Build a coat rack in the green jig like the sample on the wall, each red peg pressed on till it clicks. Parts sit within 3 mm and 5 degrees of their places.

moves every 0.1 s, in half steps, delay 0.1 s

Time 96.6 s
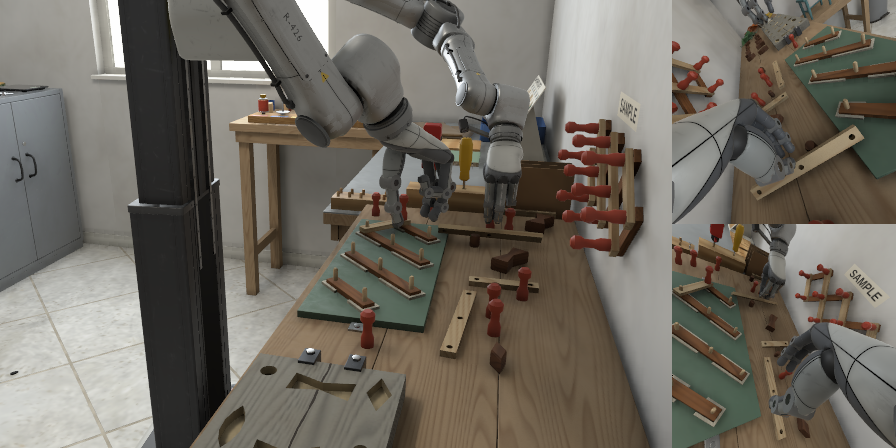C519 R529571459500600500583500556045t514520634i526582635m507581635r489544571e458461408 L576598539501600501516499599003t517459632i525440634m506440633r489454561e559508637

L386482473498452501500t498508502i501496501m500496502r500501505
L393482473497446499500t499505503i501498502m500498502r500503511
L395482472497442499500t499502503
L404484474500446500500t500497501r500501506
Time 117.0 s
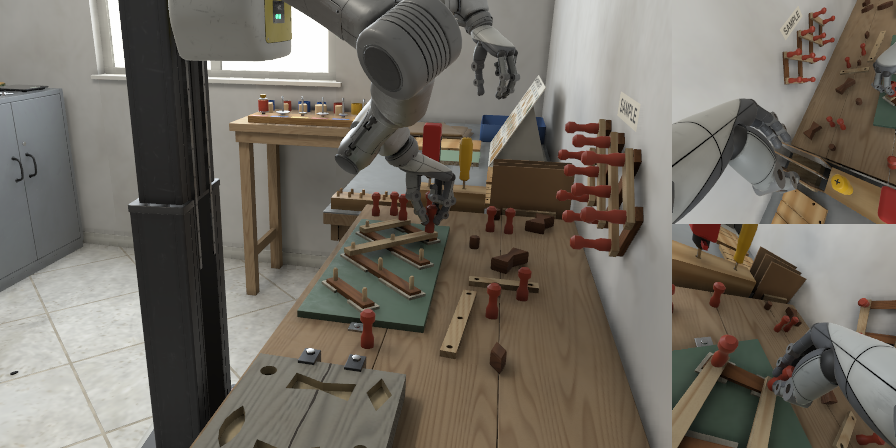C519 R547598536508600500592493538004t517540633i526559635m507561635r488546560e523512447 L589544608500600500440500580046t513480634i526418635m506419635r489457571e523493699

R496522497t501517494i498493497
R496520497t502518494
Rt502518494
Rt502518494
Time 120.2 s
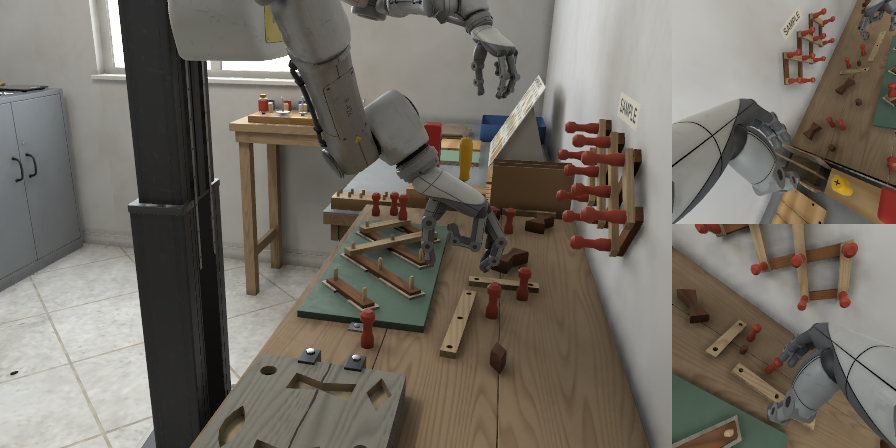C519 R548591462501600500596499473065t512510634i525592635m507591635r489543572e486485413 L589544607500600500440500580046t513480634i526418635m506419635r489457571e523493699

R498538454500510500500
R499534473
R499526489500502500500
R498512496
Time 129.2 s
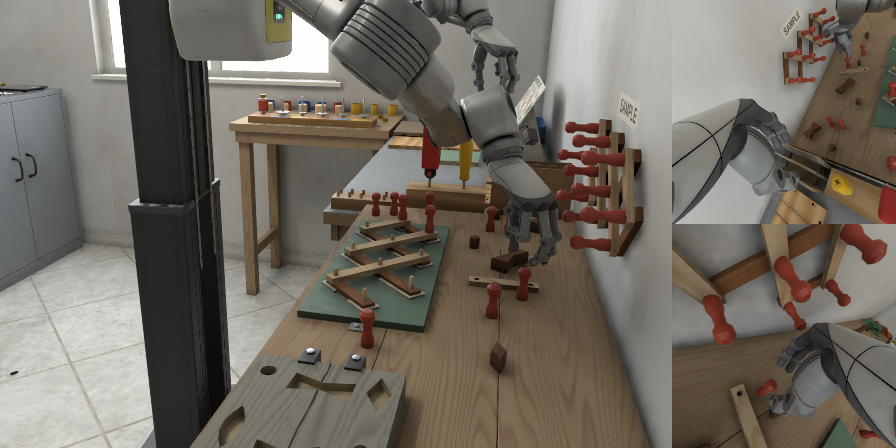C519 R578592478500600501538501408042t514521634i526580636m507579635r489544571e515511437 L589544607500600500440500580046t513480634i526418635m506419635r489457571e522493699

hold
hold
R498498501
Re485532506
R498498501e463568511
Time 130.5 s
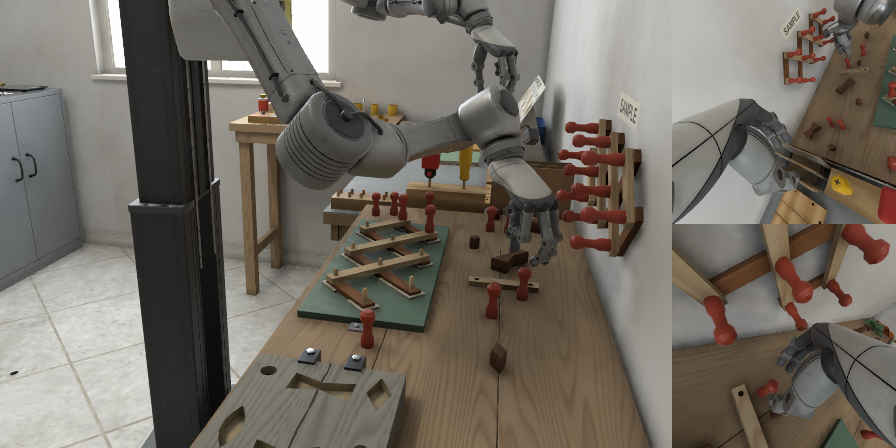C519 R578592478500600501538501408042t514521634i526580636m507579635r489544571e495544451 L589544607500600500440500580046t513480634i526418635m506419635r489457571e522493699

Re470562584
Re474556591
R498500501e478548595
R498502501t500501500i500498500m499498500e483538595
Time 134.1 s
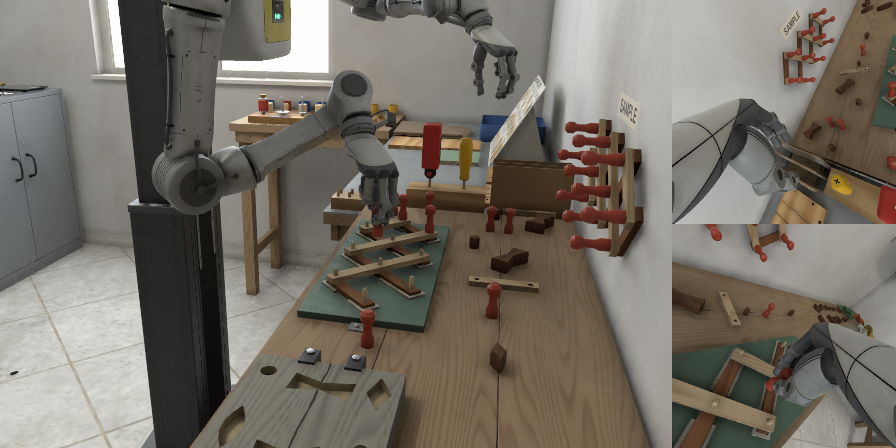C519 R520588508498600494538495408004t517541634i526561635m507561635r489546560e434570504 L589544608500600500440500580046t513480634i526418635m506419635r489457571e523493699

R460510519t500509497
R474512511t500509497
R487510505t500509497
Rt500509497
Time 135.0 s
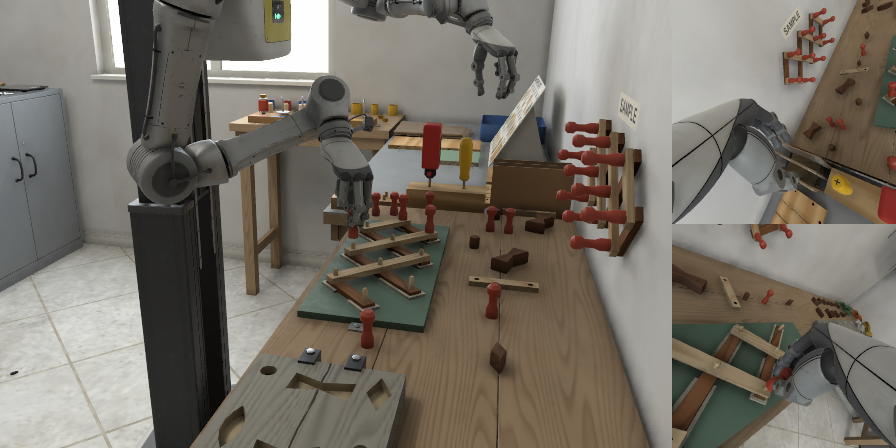C519 R509591514496600494538495408004t517541634i526561635m507561635r489546560e423567510 L589544608500600500440500580046t513480634i526418635m506419635r489457571e523493699

R494510497498500492500t500509497
R495510498t499509497
R497510499t499509497
R499510498t499509497
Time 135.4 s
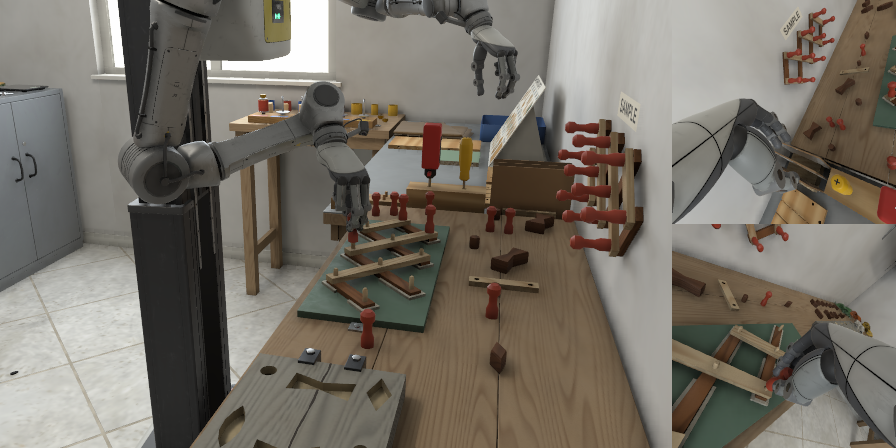C519 R508593514501600492538492408004t517541634i526561635m507561635r489546560e420567508 L589544608500600500440500580046t513480634i526418635m506419635r489457571e523493699

R499510498t499509497
R497512499t499509497
Rt499509497
R498506496t499509497
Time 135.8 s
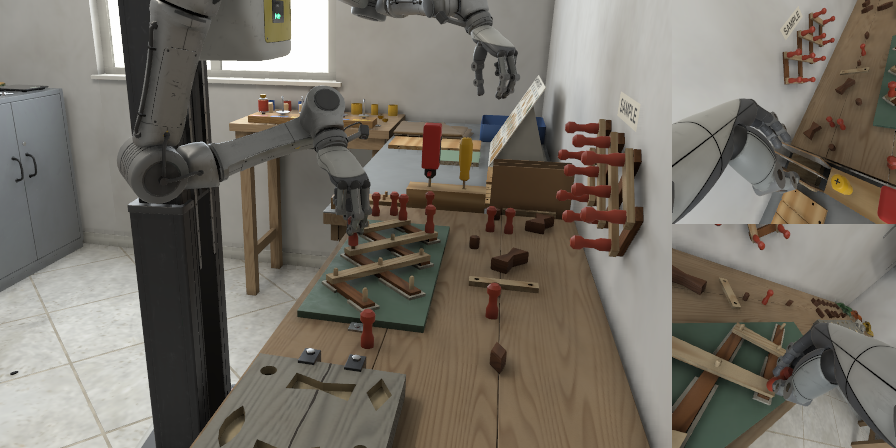C519 R508595514501600492538492408004t517541634i526561635m507561635r489546560e420566508 L589544608500600500440500580046t513480634i526418635m506419635r489457571e523493699

Rt499509497
Rt499509497
Rt499510497m500494498
R497508499t500513496i499494498m499493497
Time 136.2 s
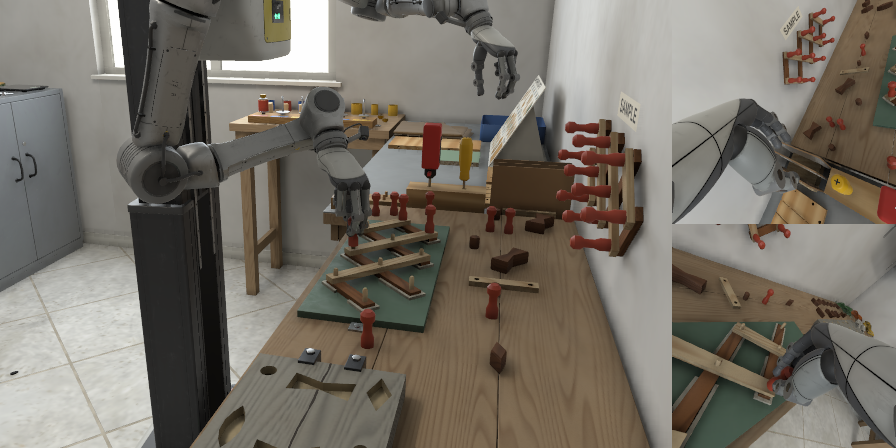C519 R508596514501600492538492408004t517541634i526561635m507561635r489546560e420566508 L589544608500600500440500580046t513480634i526418635m506419635r489457571e523493699

R497514499t500513495
R497518499t499513496
R497520499t499511496
R499520498t499511496i498493498m500491496
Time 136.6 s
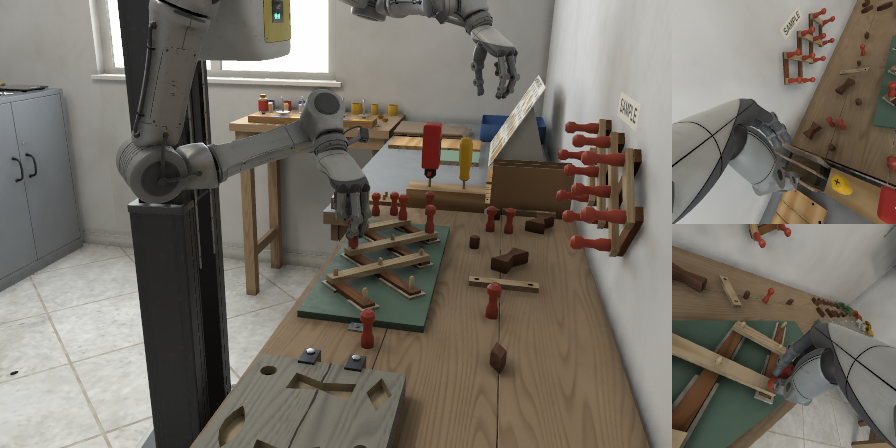C519 R508597514501600492538492408002t517543633i526561635m506562635r489546560e419566508 L589544608500600500440500580046t513480634i526418635m506419635r489457571e523493699

R499524498t499511496
R499524498t501514495i498493497m501491496
R497526499t501515494i498493497
R496526497t501517494
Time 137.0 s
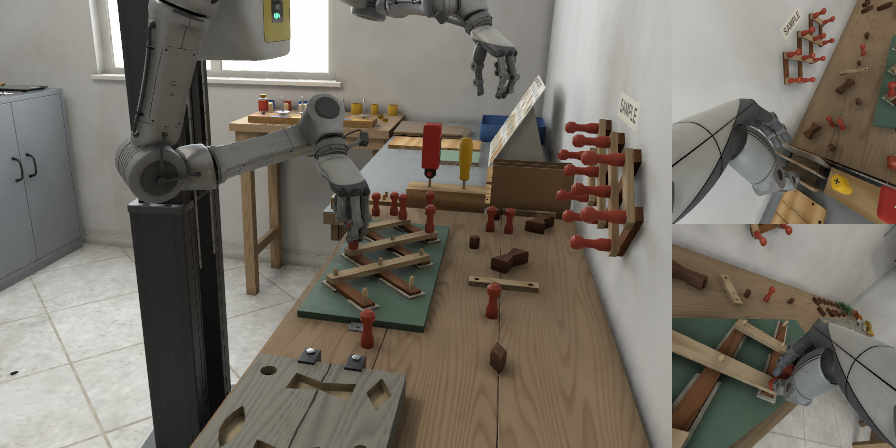C519 R508599514502600491538491408003t517542633i526560635m505562635r489546560e419566507 L589544608500600500440500580046t513480634i526418635m506419635r489457571e523493699

Rt501517494i498492497m500490497
Rt501517494
Rt501517494
Rt501513495i498494498m500492498
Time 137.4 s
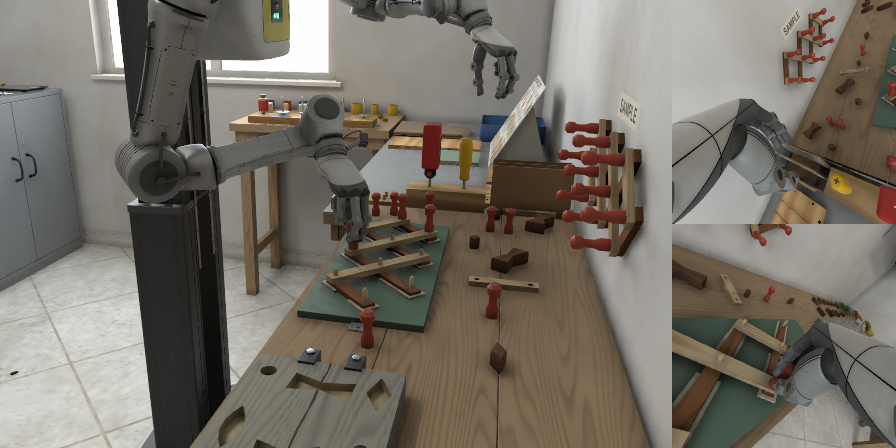C519 R508599514502600491538491408003t517542633i526560634m506563634r489546560e419566508 L589544608500600500440500580046t513480634i526418635m506419635r489457571e523493699

R498514496t500505498i499498499m500497499e502502492
R498504496t500499500i500501500m501500500
R496502497m500501500
R496502497t500499500i500501500
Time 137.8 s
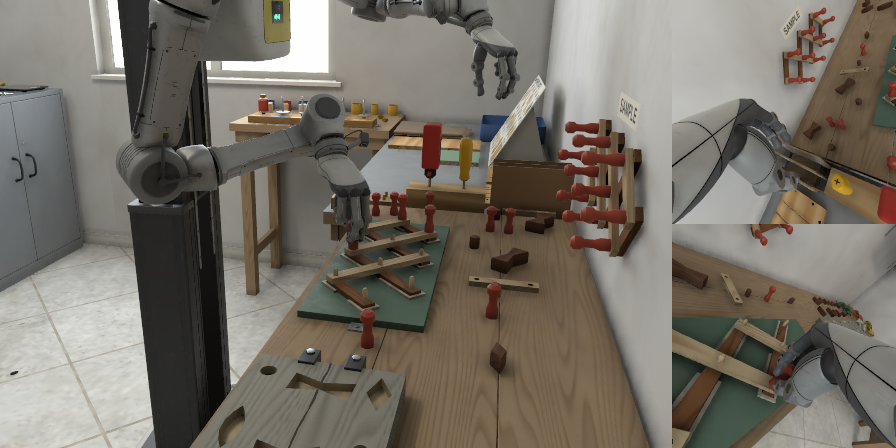C519 R509599514501600492538492408005t517541633i526561635m506563634r489546560e420567507 L589545608500600500440500580046t513480634i526418635m506419635r489457571e523493699

Ri500501500m500501500
Rt500498500i500503500m500503500
R496500497t499493500i500508500m500507500r500499503
Rt498486500i500513500m500511500r500498506
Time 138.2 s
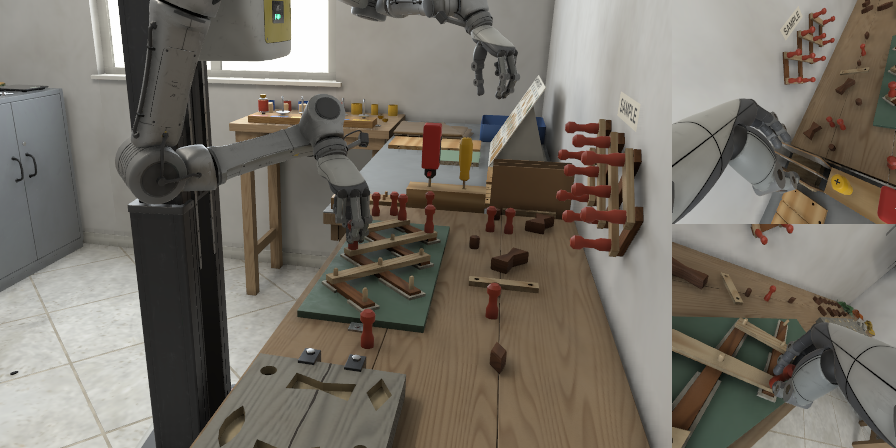C519 R508599514501600492538492408010t517539633i526564635m506565634r489546560e419567507 L589544608500600500440500580046t513480634i526418635m506419635r489457571e523493699

R499488498t498485501i500514501m501513501r500497507
R499474498t498487501i500512501m501513501r500498507
R499456498t498489501i500510501m501512501r500499505
R503440496t498490500i500510500m500511500
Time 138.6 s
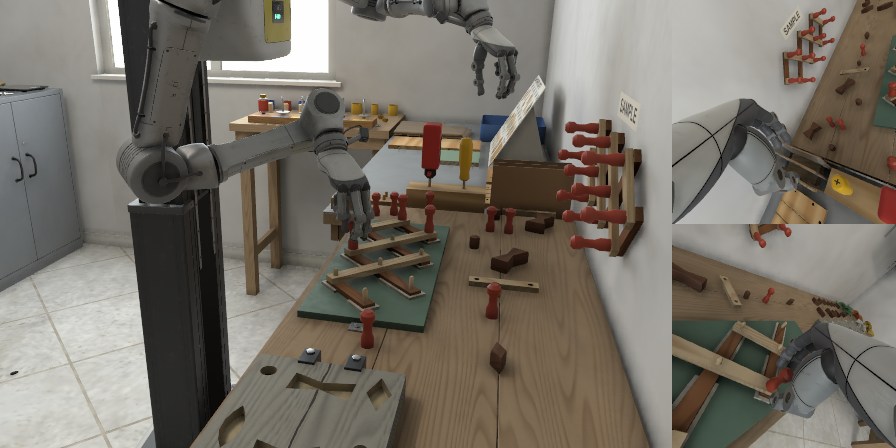C519 R508595514501600492538492408042t514522634i526580636m507581635r489543569e419567507 L589544608500600500440500580046t513480634i526418635m506419635r489457571e523493699

R522432490500504500500t498490500i500510500m500510500r500500502e537506544
R546434480500510500500m500506500e571514544
R573464468503514501500m500502500e607522509
R596498458504518500500e621522485
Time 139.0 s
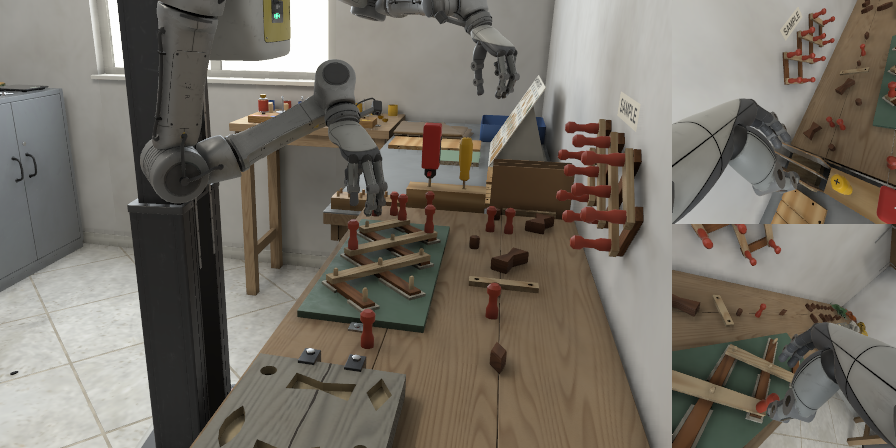C519 R513583512501600492535492407063t512512634i526591636m507592635r489543571e428568514 L589544608500600500440500580046t513480634i526418635m506419635r489457571e523493699

R606520452504522500500e619512489
R604528453504524500500e612504493
R603530454504524498500e609498487
R603530454504524498500e607494479
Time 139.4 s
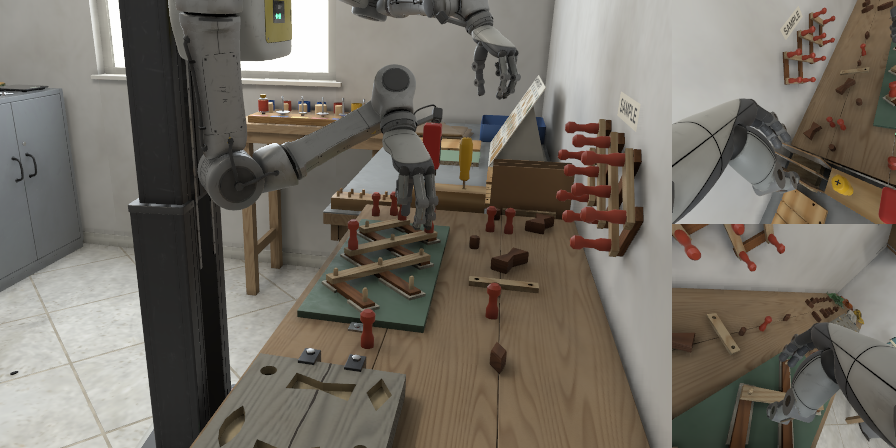C519 R535586503499600496520496402065t512511634i526591636m507592635r489543571e453571512 L590544607500600500440500580046t513480634i526418635m506419635r489457571e523493699

R603530454505522497500e604488469
R599528456504520495500e598482468
R589528459503518496500e585480477
R577528466501514497500
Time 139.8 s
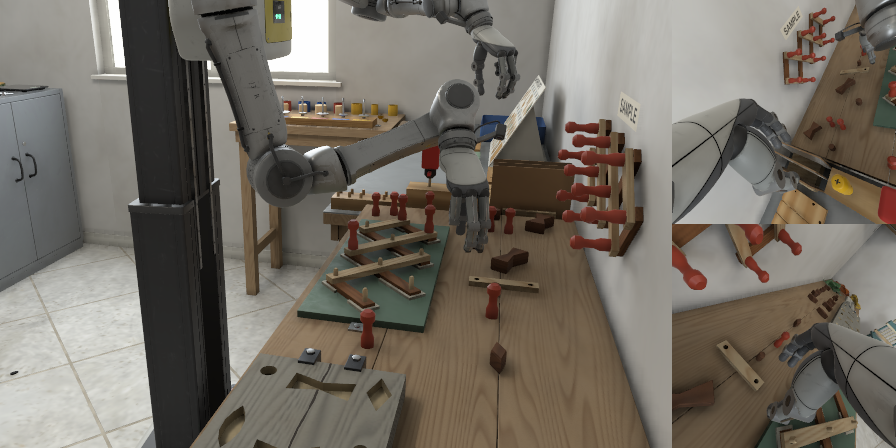C519 R560593493499600500502500400065t512511634i526591636m507592635r489543571e475569507 L589544608500600500440500580046t513480634i526418635m506419635r489457571e523493699

R562526476501508497500
R550524483
R535520488
R523516492
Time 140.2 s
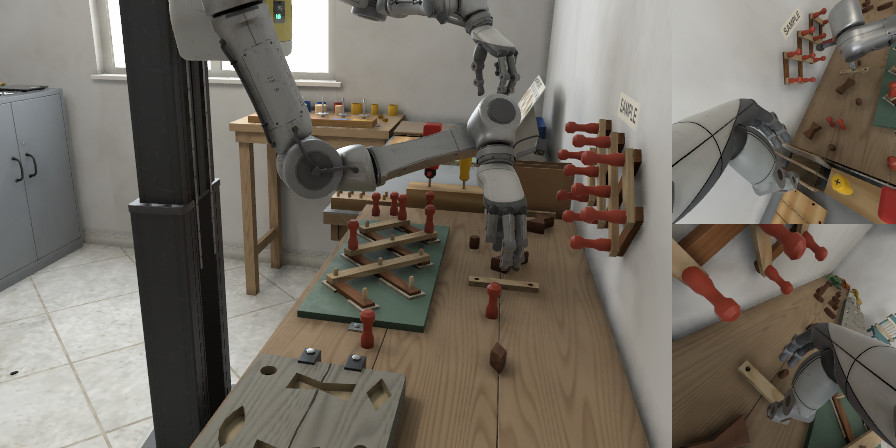C519 R574598489499600500496500400065t512511634i526591636m507592635r489543571e488565506 L589544608500600500440500580046t513480634i526418635m506419635r489457571e523493699

R512510496
hold
hold
hold
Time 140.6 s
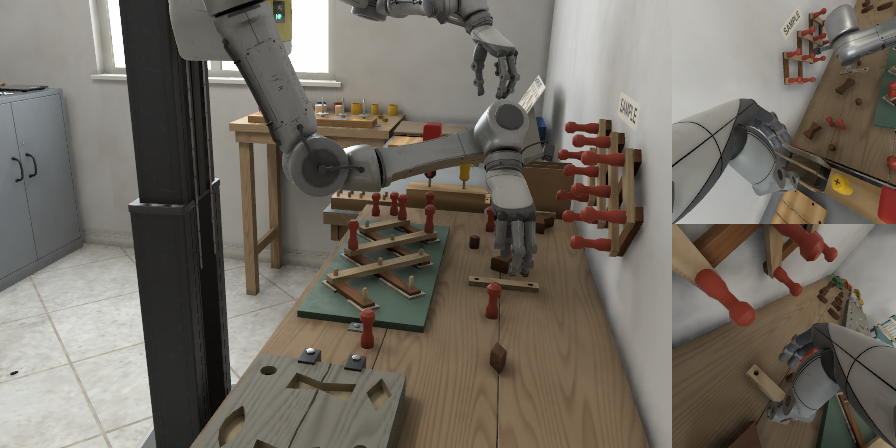C519 R576600488500600500497500400065t512511634i526591636m507592635r489543571e490564505 L589544608500600500440500580046t513480634i526418635m506419635r489457571e523493699

R496518497t500502500i500497500m500497500
R498536496499502498500t501506500i500494500m500493500
R498542496t501509500i500491500m500490500
R497536499t502511500i500490500m500489500
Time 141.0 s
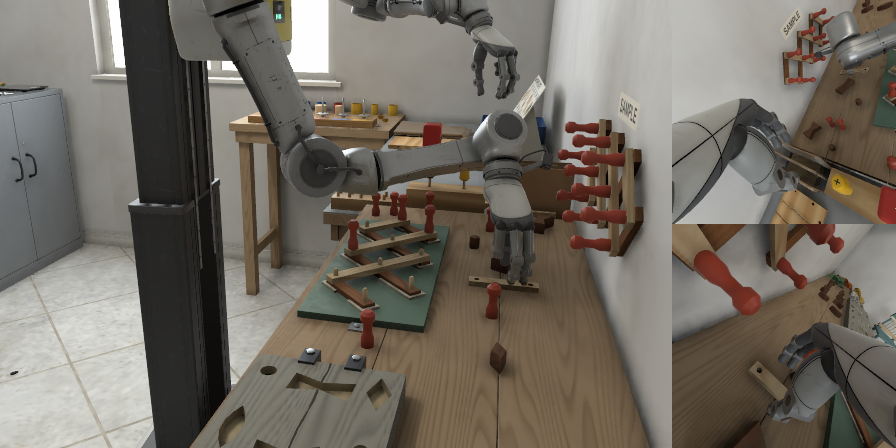C519 R576605488500600500496500400057t513514634i526587636m507587635r489543571e490564506 L589544608500600500440500580046t513480634i526418635m506419635r489457571e523493699

R497526499t502510500i500489500m500489500
R497514499t502510500i500489500m500490500
Rt502510500i499489500m500489500
R496504497t502511500i499489500m500489500
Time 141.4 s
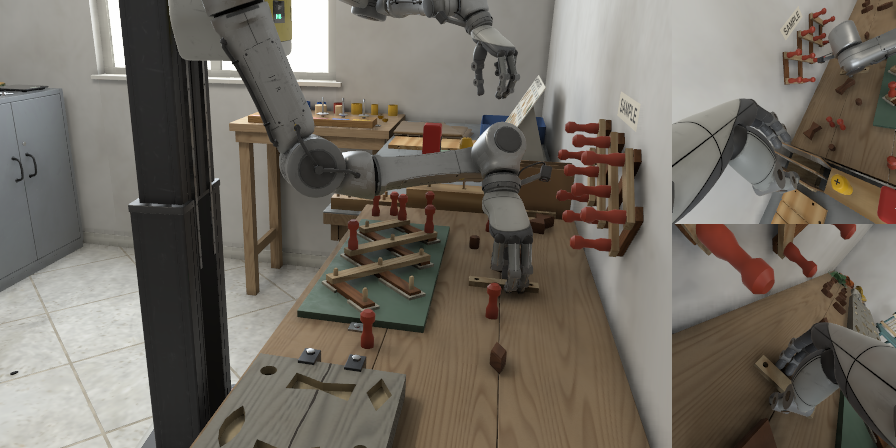C519 R576610488501600500496500400033t514524635i526574636m507573635r489543571e489564506 L589544608500600500440500580046t513480634i526418635m506419635r489457571e523493699

Rt502512500i500493500m500489500
Rt502512500i500493500m500495500
Rt501505498i500497499m500500499
Rt501509497i499496498m500498498r500501499
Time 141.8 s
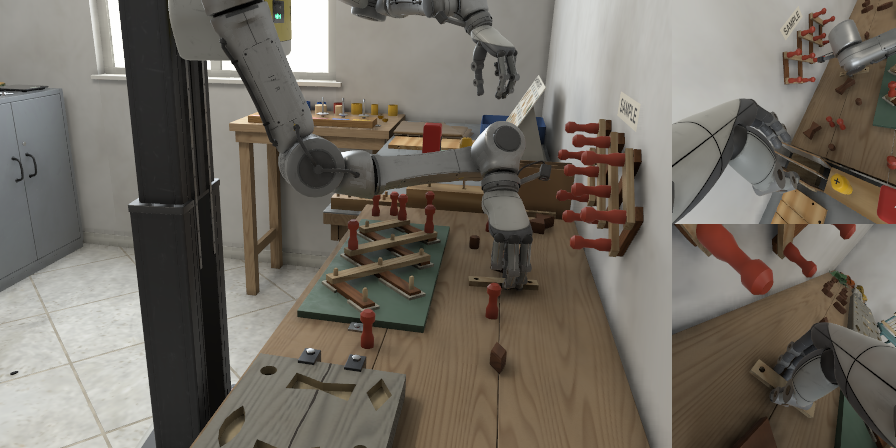C519 R576609489501600500496500400019t515529636i526566636m507564636r489543571e489564506 L589544608500600500440500580046t513480634i526418635m506419635r489457571e523493699

Rt501513495i499494497m500496497r500500497
R498502496t502515496r500500497
R498494496t502515496m500496498r500500497
R496484497t501514497r500500497
